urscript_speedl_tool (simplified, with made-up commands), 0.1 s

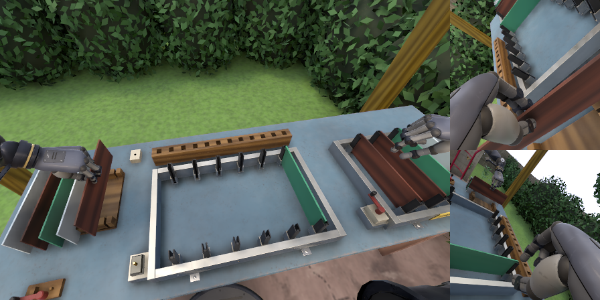R 450 384 321, -49 87 12, -84 -50 21, 10, tips 15 29 125, 15 65 125, 6 43 74, -10 41 66, -21 39 60. L -392 493 312, 6 98 19, -98 10 -18, 1, tips 15 -37 124, 24 -53 126, 6 -53 125, -10 -41 57, -22 -41 52. Base. Camera 661, 0 76 65, 100 0 0

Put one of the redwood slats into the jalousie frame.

right: speedl(in_tool([0.000, 0.000, 0.000, 0.00, 0.00, 0.00]), a=5)
right: rq_move(228)
right: set_thumb([0.000, 0.000, 0.000])
right: set_index([0.000, 0.000, 0.000])
right: set_middle([0.000, 0.000, 0.000])
right: set_ring([0.000, 0.000, 0.000])
right: set_little([0.000, 0.000, 0.000])
left: speedl(in_tool([0.060, -0.216, -0.031, 0.00, 0.00, 0.00]), a=5)
left: rq_move(255)
left: set_thumb([0.000, 0.000, 0.000])
left: set_index([0.000, 0.000, 0.000])
left: set_middle([0.000, 0.000, 0.000])
left: set_ring([0.000, 0.000, 0.000])
left: set_little([0.000, 0.000, 0.000])
set_base([0.000, 0.000, 0.00])
